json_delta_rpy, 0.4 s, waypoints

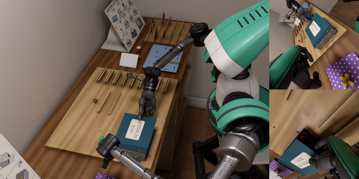R 402 -125 884, 18 95 -27, -3 -26 -96, 6, tips 15 37 125, 23 58 125, 7 58 126, -10 43 56, -22 41 51. L 506 178 940, 30 -6 -95, 19 98 0, 18, tips 17 -23 107, 17 -70 108, 6 -44 74, -10 -40 66, -21 -39 59. Base. Camera 349 1049 1923, 5 -80 -60, -100 -7 0

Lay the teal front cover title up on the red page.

{"right": {"position": {"x": -0.9, "y": -0.5, "z": -2.9}, "rotation": {"roll": -17.5, "pitch": 3.9, "yaw": -1.1}, "grip": 0.17, "thumb": {"thumb_x": 0.1, "thumb_y": -5.7, "thumb_z": -0.3}, "index": {"index_x": 0.0, "index_y": 5.3, "index_z": -0.1}, "middle": {"middle_x": -1.0, "middle_y": 3.5, "middle_z": -0.1}, "ring": {"ring_x": 0.0, "ring_y": -2.1, "ring_z": 7.6}, "little": {"little_x": 0.9, "little_y": -2.0, "little_z": 6.4}}, "left": {"position": {"x": 0.1, "y": 0.0, "z": 0.0}, "thumb": {"thumb_x": -0.1, "thumb_y": 0.0, "thumb_z": 0.0}, "index": {"index_x": 0.7, "index_y": -0.2, "index_z": 0.0}, "middle": {"middle_x": 0.5, "middle_y": 0.5, "middle_z": -0.1}, "ring": {"ring_x": -0.1, "ring_y": -0.4, "ring_z": -0.7}, "little": {"little_x": -0.3, "little_y": 0.0, "little_z": -0.6}}, "base": {"forward": 0.0, "left": 0.1, "turn_left": 0.0}}
